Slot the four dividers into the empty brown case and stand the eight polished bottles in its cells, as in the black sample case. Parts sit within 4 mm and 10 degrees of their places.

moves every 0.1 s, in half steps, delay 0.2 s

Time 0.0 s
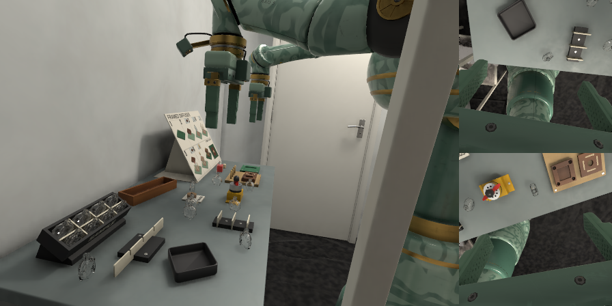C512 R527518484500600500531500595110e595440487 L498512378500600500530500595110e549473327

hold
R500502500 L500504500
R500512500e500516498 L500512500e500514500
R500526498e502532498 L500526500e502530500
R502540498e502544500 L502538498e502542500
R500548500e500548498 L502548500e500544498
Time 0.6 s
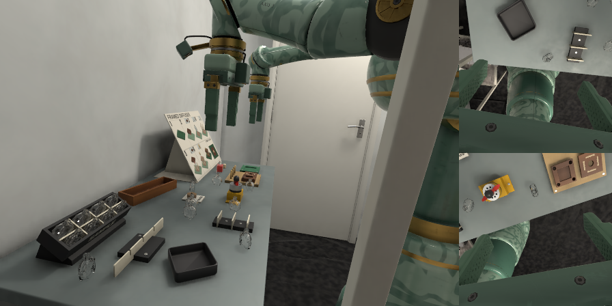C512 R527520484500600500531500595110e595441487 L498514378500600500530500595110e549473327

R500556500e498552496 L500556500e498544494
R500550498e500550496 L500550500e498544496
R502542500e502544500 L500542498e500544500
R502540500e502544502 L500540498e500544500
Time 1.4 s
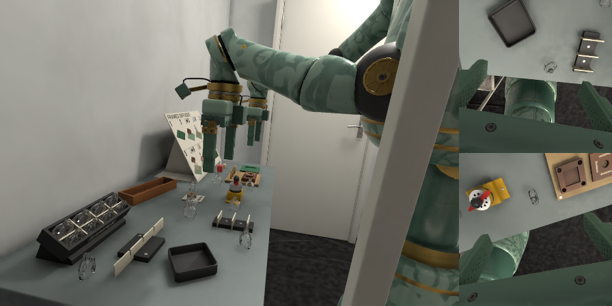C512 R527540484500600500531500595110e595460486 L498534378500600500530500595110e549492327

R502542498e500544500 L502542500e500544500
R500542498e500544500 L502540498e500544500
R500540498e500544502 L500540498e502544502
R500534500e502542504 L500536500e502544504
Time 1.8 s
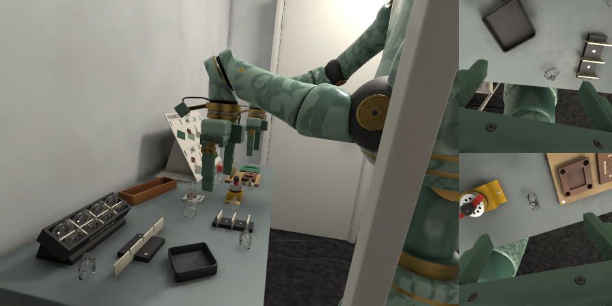C512 R527549484500600500531500595110e595470486 L498543378500600500530500595110e549501327

R500526500e504536506 L500526500e504542508
R500512500e502520504 L502512500e502524506
L502504500
hold
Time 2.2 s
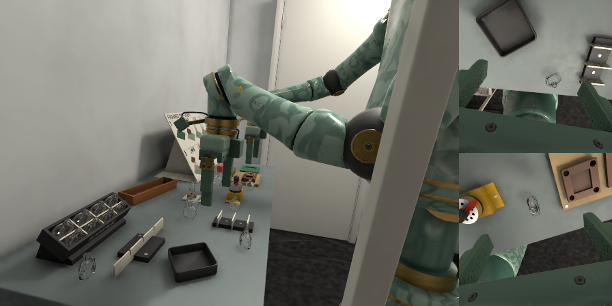C512 R527556484500600500530500595110e595479487 L498550378500600500530500595110e549511328

hold
hold
hold
L500498500
Re502506502 Le502508506
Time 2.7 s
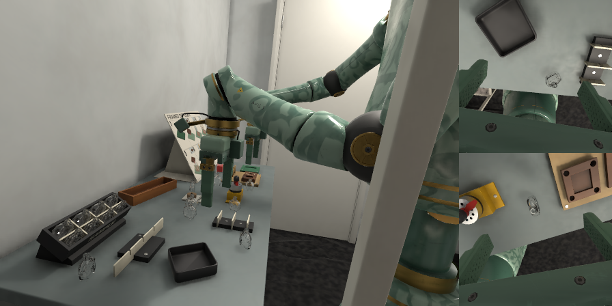C512 R527555484500600500531500595110e595479487 L498550378500600500530500595110e549511328

L500500500
hold
hold
hold
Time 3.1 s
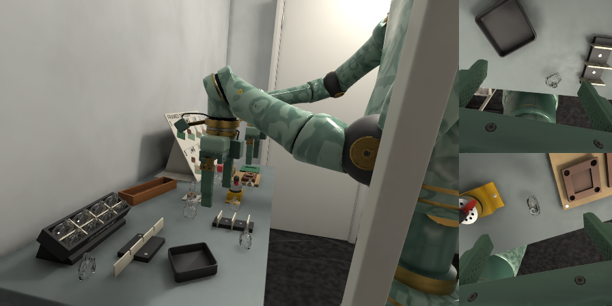C512 R527555484500600500530500595110e596480488 L498550378500600501530500595110e549512328

hold
Le494506494
Le483504483
Le477502477
hold
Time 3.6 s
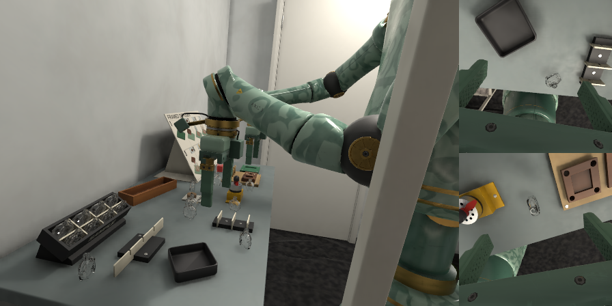C512 R527556484500600500531500595110e596480488 L498550378500600500530500595110e549512328

hold
hold
hold
B502498499
B506494497
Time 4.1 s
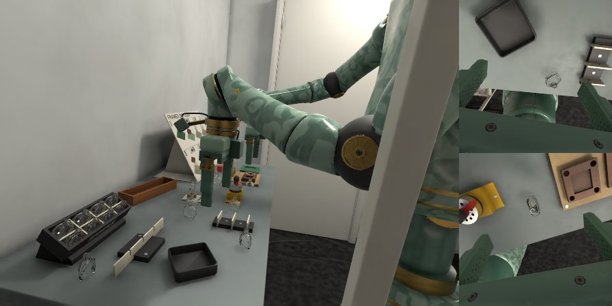C512 R527555484500600500530500595110e596480488 L498550378500600500530500595110e546512325

B510489495
B515484493
B519479491
L500500500 B522475488
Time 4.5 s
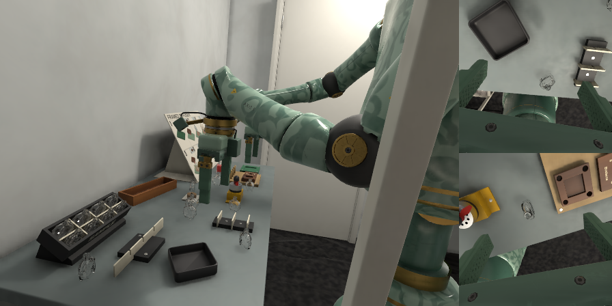C512 R526555489500600500531500595110e595480491 L496550382500600501531499595110e544512329

B525473487
B527471486
B529468486
B530467485
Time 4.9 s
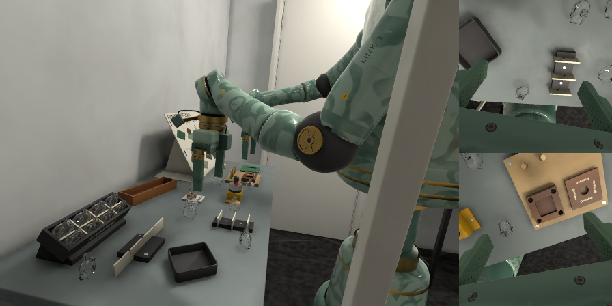C512 R525555504500600500535500594110e594480503 L491550399500600501535500594110e538513342

B530467485
B529468485
B528470486
B525473487
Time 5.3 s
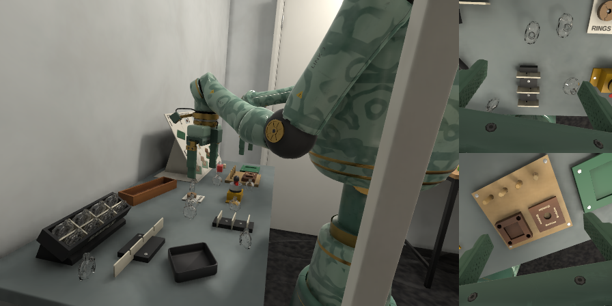C512 R524555527500600500539500592110e592480524 L485550424500600500539500592110e527513367

B523475489
B519479491
B515483492
B511488494
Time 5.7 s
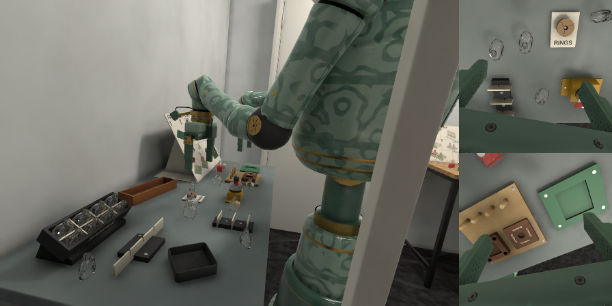C512 R523556542500600500542500591110e592480537 L481550440500600500542500591110e522513382

B506494497
hold
hold
hold
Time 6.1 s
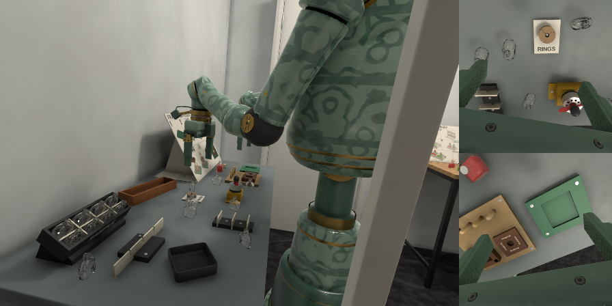C512 R523556547500600500543500590110e592480541 L480550446500600500543500590110e520512387

hold
hold
hold
hold
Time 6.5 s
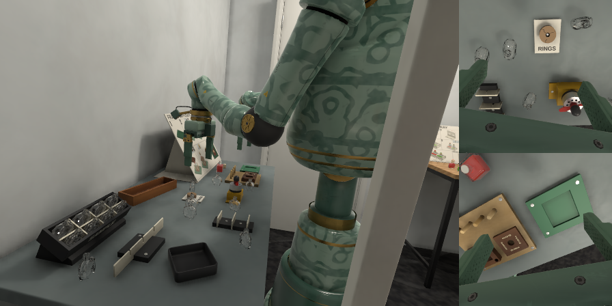C512 R523555547500600500543500590110e592480541 L480550446500600500543500590110e520513387

L495504482500504500500
L488508461500510500500
L481510439500520500500
L476508425500530500460
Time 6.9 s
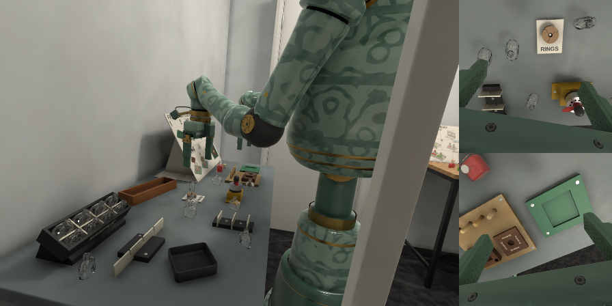C512 R523556547500600500543500590110e592480541 L479551442500600500546500589110e520513384

L474508415500542500460
L472508412500550498460
L473510410500556498460
L473512410500558500460
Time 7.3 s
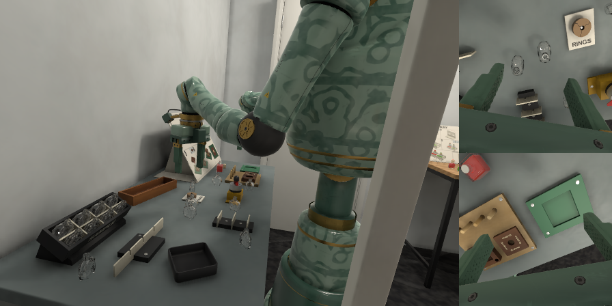C512 R523555547500600500543500590110e592480541 L474552427500600501566500575064e518515373

L472512412500558500500
L472512414498560500500
L472514414498558500500
L474518415500556500500
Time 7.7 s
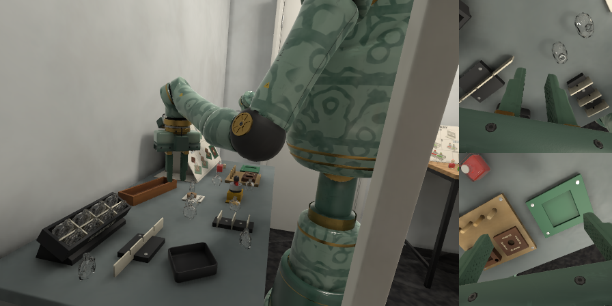C512 R523555547500600500543500590110e592480541 L468555408500600501591500542024e514513354

L473524410500556500500
L473528410500552500500e505480440
L474534417500544500500e508484452
L479540431500532500500
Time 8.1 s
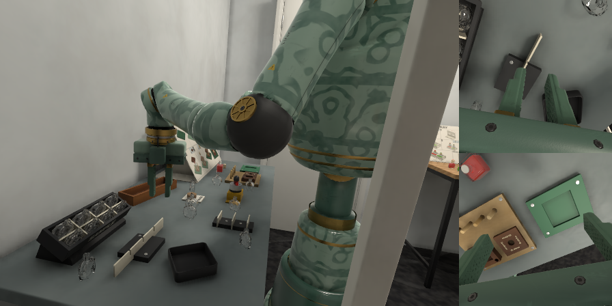C512 R523555547500600500543500590110e592480541 L463560390500600500600500502024e512508339

L484542451500520500500
L493540474
L497524490
L500508498
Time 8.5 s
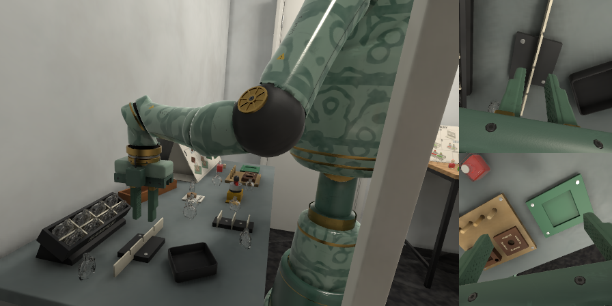C512 R523555547500600500543500590110e592480541 L459568378501600500598499481024e514506331

hold
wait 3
L500498500
R500498500e502502502 Le500506498
Re502506504
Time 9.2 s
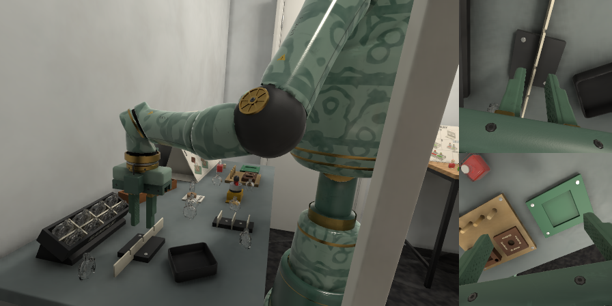C512 R523555547500600500543500590110e592480541 L458570377500600500598500482024e514506331

Re504510506 Le498514494
Re504510506 Le496516494
Re504512508 L502498500e496520492
Re505514510 Le494522492
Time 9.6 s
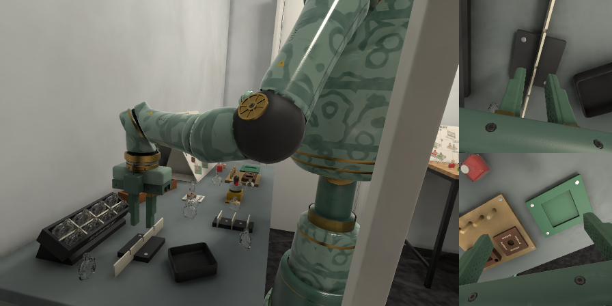C512 R523555547500600500543500590110e592481542 L458570377500600500598500482024e514508331

R502498500e505518510 Le493524490
Re505520510 Le489524489
Re503520512 L498498500e487526489
Re503522512 Le487528489
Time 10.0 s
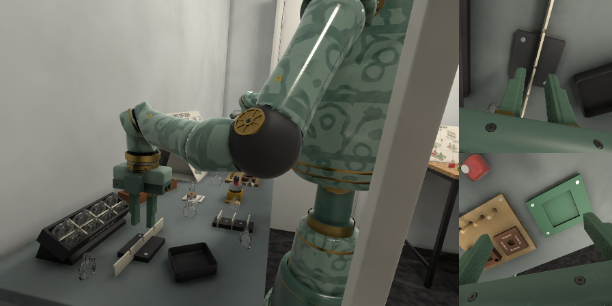C512 R523555547500600500543500590110e594485544 L459570377500600500598500482024e513514328

Re503522512 Le485528487
R500498500e503522512 Le483526487
Re501522512 Le483524487
Re501522510 Le481524487
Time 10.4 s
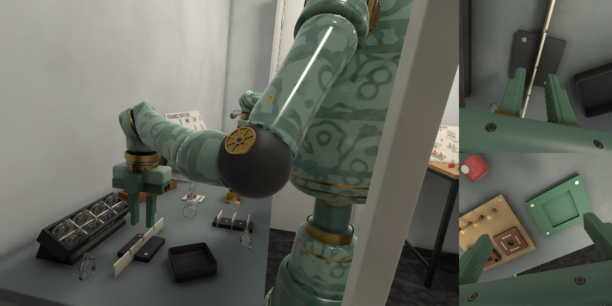C512 R523555547500600500543500590110e594489546 L458570377500600500598500482024e510518326

Re501524510 Le479522485
Re501524510 Le479520485
Re501524510 Le479518487
Re499522510 Le477516487
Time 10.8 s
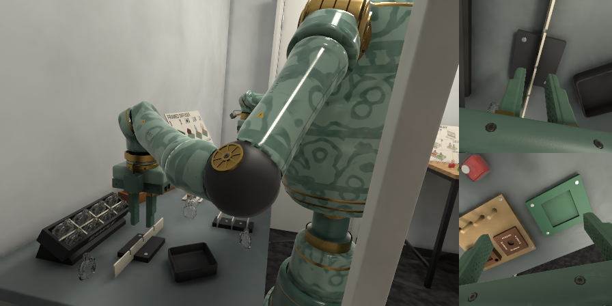C512 R523555547500600500543500590110e595494549 L458570377500600500598500481024e507523323

R502500500e499522510 Le475516487
Re499524510 Le475514487
Re499524510 L500500500e475512487
R500500500e497524510 Le475512487
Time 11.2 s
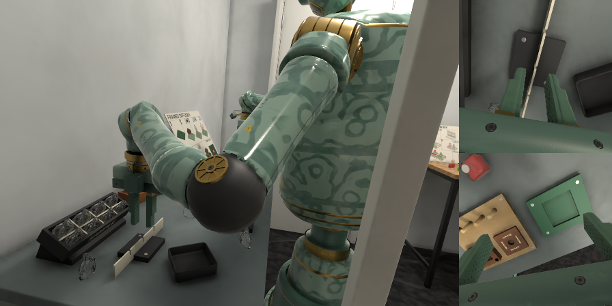C512 R523555547500600501543499590110e595498551 L458570377500600500598500481024e502527320

Re498524508 Le477510489
Re498520506 Le482508491
Re498514504 L500500500e486504493
R502502500e498512504 Le488504495
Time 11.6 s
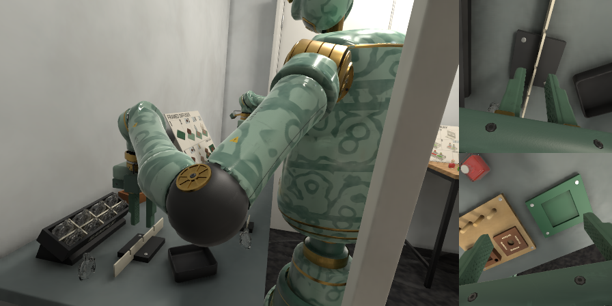C512 R523555547500600500543500590110e595503553 L458570377500600500598500481024e497529317

Re498512502
R500502500 L500502500
hold
hold
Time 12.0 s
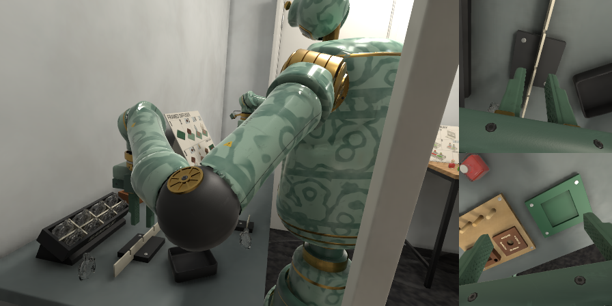C512 R523555547500600500543500590110e595506554 L458570377500600500598500481024e495530316

hold
L500504500
L500522498
L502540496498502500500
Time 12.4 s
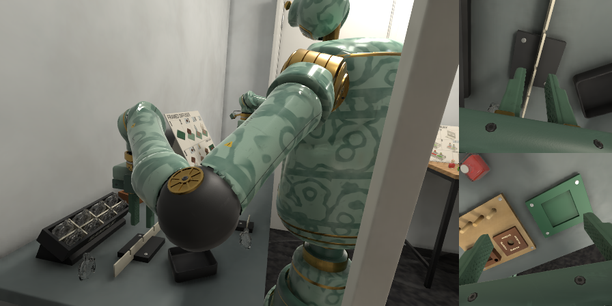C512 R523555547500600500543500590110e595506554 L458570377500600500598500481024e495530316

L502544498
L502536500
L500526500
L500516500e510520505
